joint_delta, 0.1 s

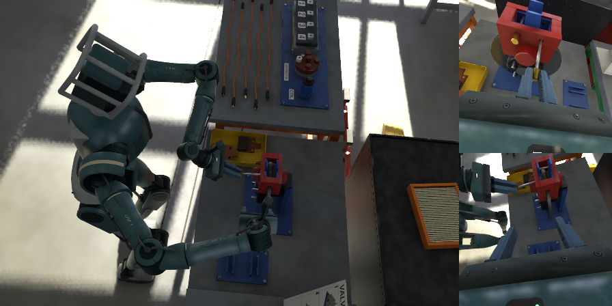R joints 104 62 -92 71 -42 87 -71, 517 -316 376, 8 72 -69, 99 -10 0, 70. L joints 95 -3 -101 104 -143 92 106, 470 -108 266, 84 -8 -54, -10 -100 -1, 12. Torso joints 402. Base. Camera 346 -984 1742, 5 54 -84, 100 -2 5

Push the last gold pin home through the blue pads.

L504514531481551476456488 B500500500
